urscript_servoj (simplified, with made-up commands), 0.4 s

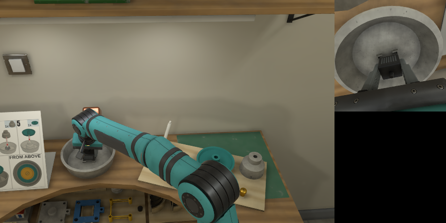R joints -63 18 90 -5 57 43, 446 728 51, 19 20 -96, -39 91 12, 45. Camera -332 165 1034, 74 22 -64, 31 -95 3
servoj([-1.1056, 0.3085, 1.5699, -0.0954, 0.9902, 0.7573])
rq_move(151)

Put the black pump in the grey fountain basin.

servoj([-1.1062, 0.3066, 1.5781, -0.0934, 0.9840, 0.7579])
rq_move(174)
